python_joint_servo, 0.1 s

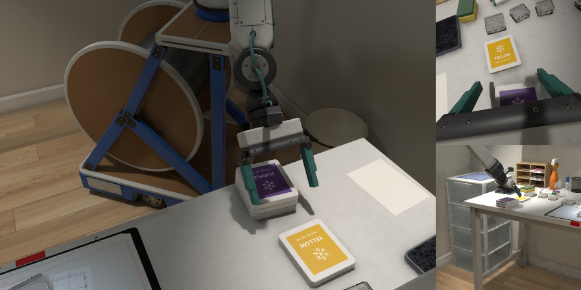R joints 66 48 91 -86 -11 -107, 602 -750 66, 44 -52 -73, -76 -65 0, 110. Camera 657 -1279 607, -25 72 -64, 95 33 0
arm.servo_j([1.153, 0.838, 1.588, -1.493, -0.195, -1.862])
arm.gripper.move(0.110)

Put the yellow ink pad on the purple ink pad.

arm.servo_j([1.141, 0.897, 1.466, -1.843, -0.219, -1.521])
